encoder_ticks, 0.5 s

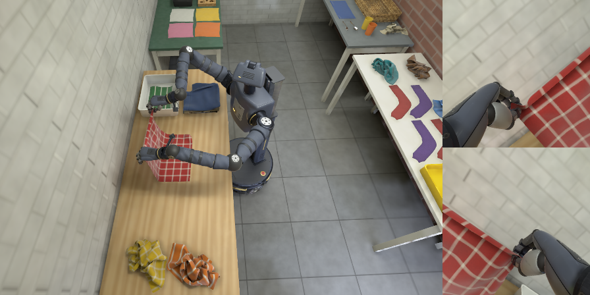R joints 130 31 -115 106 54 -81 98, 631 -161 309, 47 -18 -86, 81 -30 50, 0, tips 15 48 121, 20 58 126, 3 54 124, -13 51 122, -28 53 110. L joints 100 32 -84 65 90 -37 3, 769 119 295, 42 -26 -87, -74 46 -49, 0, tips 16 -48 120, 22 -59 126, 4 -54 124, -12 -51 122, -28 -53 109. Torso joints 588. Base. Camera 660 885 1423, -23 -48 -85, -90 44 -1
3527,2398,734,3249,2661,1125,3158,0,15,48,121,20,58,126,3,54,124,-13,51,122,-28,53,110,3185,2409,1088,2784,3075,1629,2084,0,16,-48,120,22,-59,126,4,-54,124,-12,-51,122,-28,-53,109,588,0,0,2048

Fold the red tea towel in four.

3450,2399,680,3189,2574,1205,3186,0,19,69,110,19,40,118,4,49,121,-13,51,122,-28,52,110,3113,2302,1109,2618,3116,1679,1963,0,18,-67,110,20,-40,118,4,-49,121,-12,-51,122,-28,-53,109,588,0,0,2048
